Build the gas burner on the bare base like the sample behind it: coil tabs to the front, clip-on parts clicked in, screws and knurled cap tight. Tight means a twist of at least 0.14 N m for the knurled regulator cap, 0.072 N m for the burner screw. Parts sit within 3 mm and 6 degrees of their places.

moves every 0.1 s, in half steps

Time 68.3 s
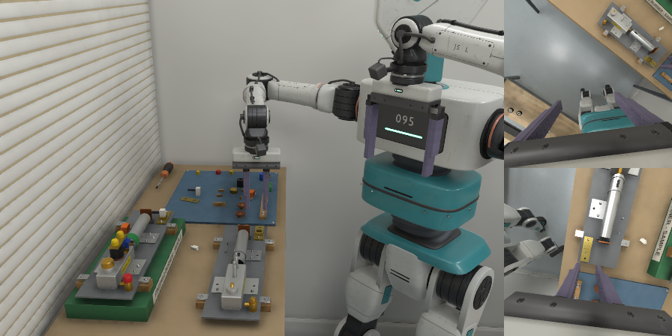C522 R502648545500600499400500501037e504577617 L575589474500600500435500576128e627536421

R527518609
R524524590502496499500
R517532560
R509534533
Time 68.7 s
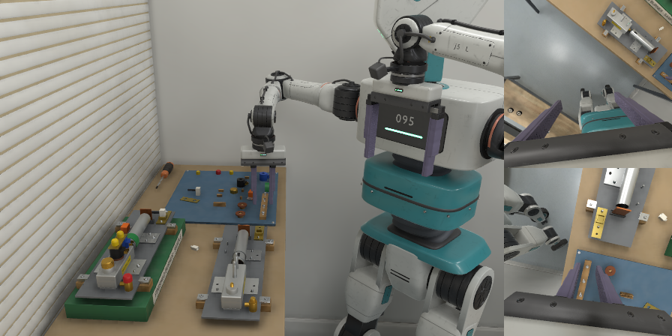C522 R507654561500600500400500499037e520580635 L575589474500600500435500576128e627536421

R503528515
R501520506
R500514500
hold
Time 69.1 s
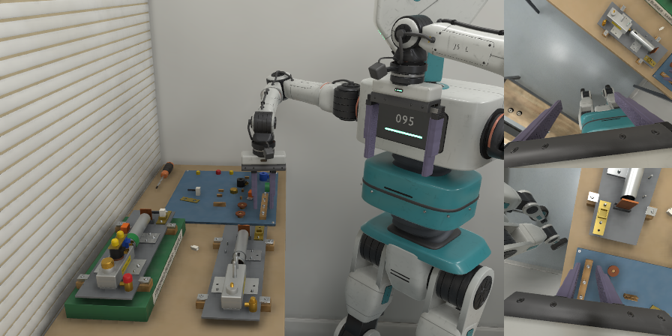C522 R507658563500600500400500499037e522580636 L575589474500600500435500576128e627535421

R500502500
hold
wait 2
R500508500500500500478
R500518502
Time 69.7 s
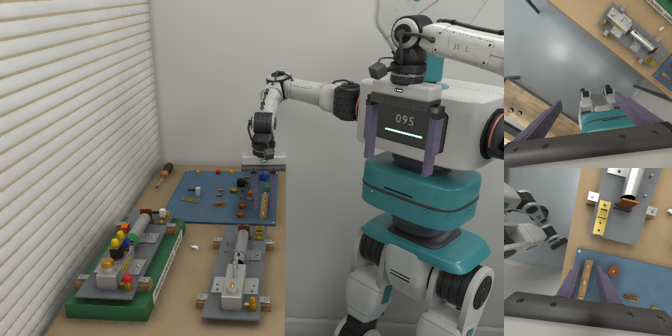C522 R507659563500600500400500499037e521580635 L575589474500600500435500576128e627535421

R498520501
R498516500
R500512500
R500508500
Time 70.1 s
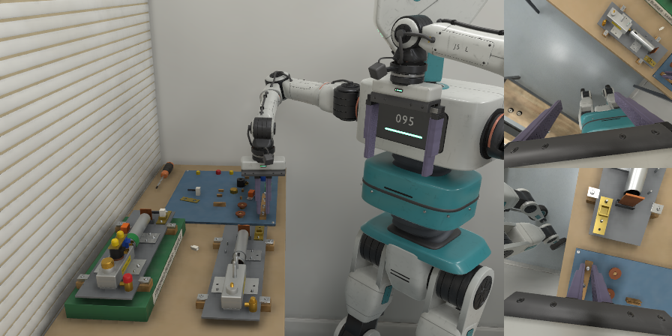C522 R506663563500600500400500499015e521580635 L575589474500600500435500576128e627535421

hold
hold
hold
R500500500500500500485
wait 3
